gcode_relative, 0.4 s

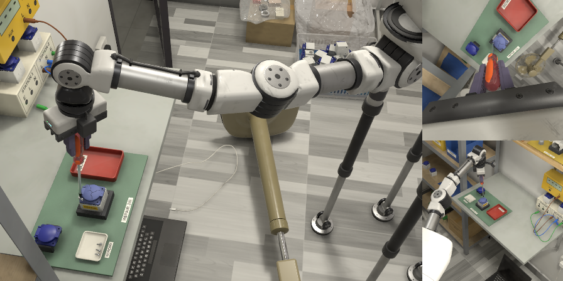R 968 2 263, 17 -1 -99, -88 -46 -15, 22. Base. Camera 883 662 1066, -18 -59 -79, -96 29 0

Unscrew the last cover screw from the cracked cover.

G91 G1 X1.2 Y-0.4 Z0.2 A6.9 B2.3 C-45.6 S0.0
